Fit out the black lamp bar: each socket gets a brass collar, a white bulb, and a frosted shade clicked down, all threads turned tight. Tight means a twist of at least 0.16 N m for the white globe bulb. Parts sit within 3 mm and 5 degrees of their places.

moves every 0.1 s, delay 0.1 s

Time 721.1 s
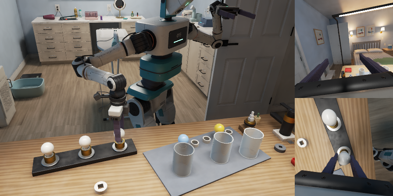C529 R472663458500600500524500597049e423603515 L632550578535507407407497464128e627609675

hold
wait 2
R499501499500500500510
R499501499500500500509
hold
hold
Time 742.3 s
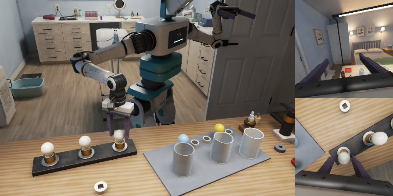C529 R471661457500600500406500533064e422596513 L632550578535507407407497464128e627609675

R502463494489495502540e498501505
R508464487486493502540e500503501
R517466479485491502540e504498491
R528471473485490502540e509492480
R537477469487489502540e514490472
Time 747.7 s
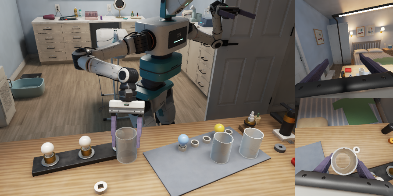C529 R479645420497590456400500506080e428588501 L632550578535507407407497464128e627609676

R448488502500511500500
R447488503500511501500
R448488503500511501500e491506518
R448488504500511500500
R448488505500512500500
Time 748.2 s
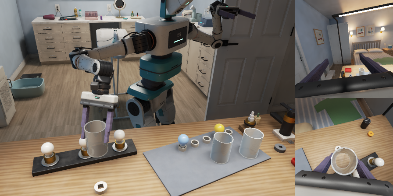C529 R450639422488590458404500527080e421591513 L632550578535507407407497464128e627609675

R448489506500511501500e493501516
R448489506500511501500e495502513
R447489507500511501500e495500513
R448490508500511500500e496499510
R448492510500511500500e496499510
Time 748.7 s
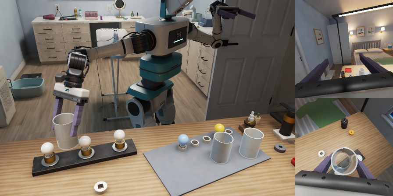C529 R421633425480590462411500547080e418592521 L632550578535507407407497464128e627609676

R450495510500511501500e497500510
R454500511500510501500
R470508507499507501500
R487513504499504501500
R497509501
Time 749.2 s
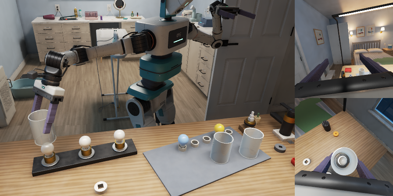C529 R398634430473590465421500561080e416592526 L632550578535507407407497464128e627609675

hold
hold
hold
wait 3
R501513501
R501527502
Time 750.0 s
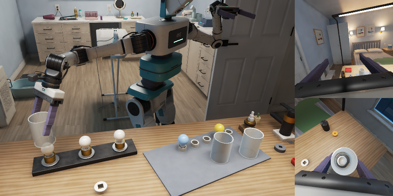C529 R398636430473590465421500561080e416593527 L632550578535507407407497464128e627609676

R500538502e501514505
R500542501e502516504
R501538500500500499500e502512503
R501529501e502509501
R500520501e502508501
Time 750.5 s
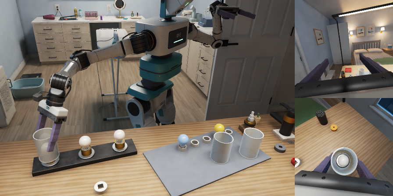C529 R398657430473590465421500561080e417599529 L632550578535507407407497464128e627609676

R500515500
R500514500
R501514501
R501516500
R501521500
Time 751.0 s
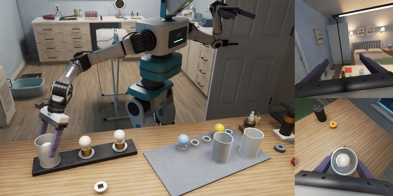C529 R398663431473590465421500561080e417602529 L632550579535507407407497464128e627609676

R501522501
R501521501
R501513501
R501506501
R501505501
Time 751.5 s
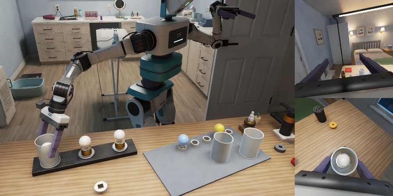C529 R398663430472589464421500562080e417602529 L632550578535507407407497464128e627609675

hold
hold
hold
R502501501
R501498501e501501497
R501497501
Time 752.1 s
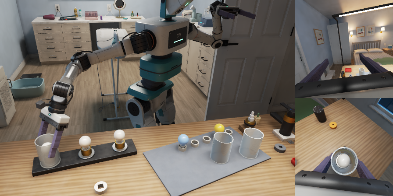C529 R398663430472589464421500562080e417601530 L632550578535507407407497464128e627609676

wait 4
R501498500
R501499500
hold
hold
R501500500501499499520
hold
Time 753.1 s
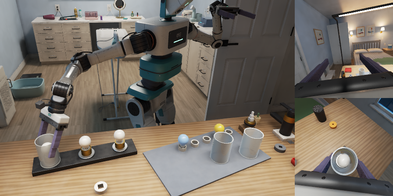C529 R398663430472589465421500562080e417602530 L632550578535507407407497464128e627609676

hold
hold
hold
hold
R500493501
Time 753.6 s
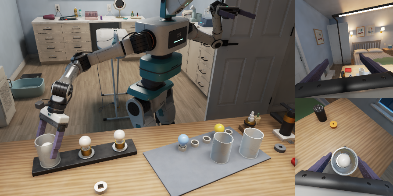C529 R398663430473590465421500561100e417602529 L632550578535507407407497464128e627609676

R500480501
R500466500e498491498
R500455500e498488495
R510454499500498500500e498487496
R527462497500493500500
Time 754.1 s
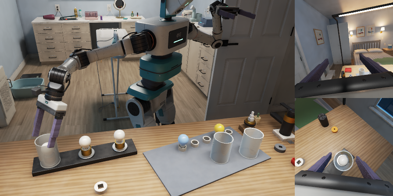C529 R399646430474590465421500561100e416598529 L632550578535507407407497464128e627609676

R541474496501490500506
R549484496501489500500
R553491497500489500500e502499492
R554494498500489500500e503502491
R555495498501488500500e504500488
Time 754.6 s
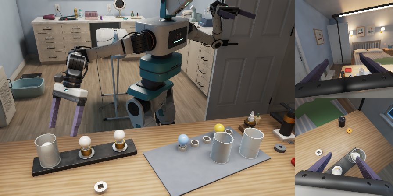C529 R424635429480590460410500544106e416594526 L632550578535507407407497464128e627609676

R555496499501488499500e505498485
R555497500500489499500e505497485
R554497500500489499500e507497482
R554498501500489499500e508496481
R555499501500489500500e509495479
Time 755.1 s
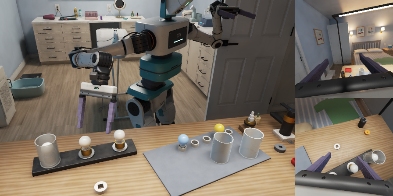C529 R454633428489590458403500524106e419593517 L632550578535507407407497464128e627609676

R555499502501488500500e511495477
R554498502501488499500
R554498502500489499500
R555500504500489500500
R555499504500488500500
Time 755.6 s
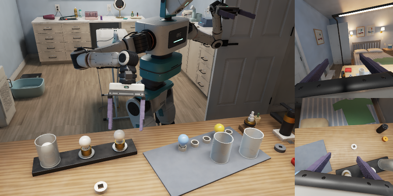C529 R485632430499590457400500502106e426589504 L632550578535507407407497464128e627609676

R555499503500488499500
R554500504501489499500
R554500505501489500500
R555500505500489500500
R554501506500489499500
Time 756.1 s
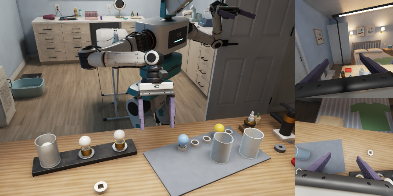C529 R515632432508591458402499481106e439582489 L632550578535507407407497464128e627609676

R554501507500488499500
R554501507500488500500
R554501507500489500500
R554502507500489499500e537489485
R554503508500489499500
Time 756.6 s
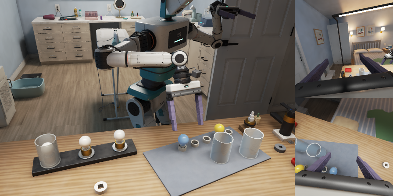C529 R545633436516591461408499460106e458577477 L632550578535507407407497464128e627609676

R554503509500488499500
R553507510500488500500
R553509510500489499500
R549514511500489499500
R544521510500489500500
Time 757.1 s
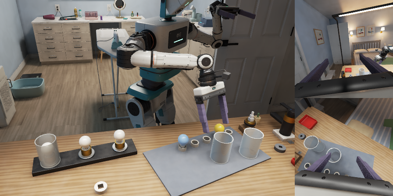C529 R575637441525591466419500441106e481574471 L632550578535507407407497464128e627609676

R532525507499491500500
R515524504499494499500
R503516501
R499507500
hold
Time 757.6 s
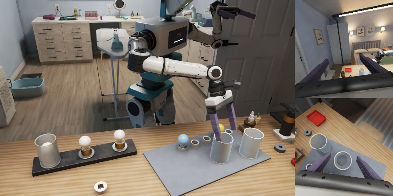C529 R586648444528591469426500432106e493578470 L632550578535507407407497464128e627609676

hold
hold
hold
R500511500
R501523501500499500500e503506500
R500533501e504508500
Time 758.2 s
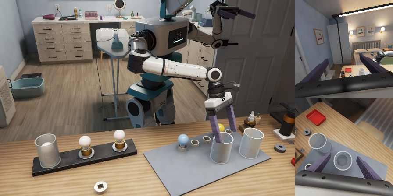C529 R586651444529591469427500432106e493578470 L632550578535507407407497464128e627609676

R500535500
R500530500
R500520500
R500510500
hold
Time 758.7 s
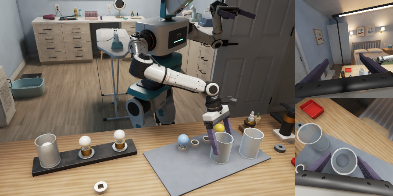C529 R586666444529591469427500432106e495584470 L632550578535507407407497464128e627609676

hold
R500500500500500500464
hold
hold
hold
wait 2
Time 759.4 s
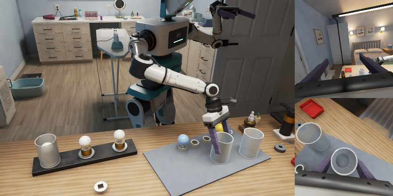C529 R586666444529591469427500432080e495584471 L632550578535507407407497464128e627609676

hold
hold
R496489498500502500500
R489478495500504500500
R474475489500507499500
R459480485500510500500
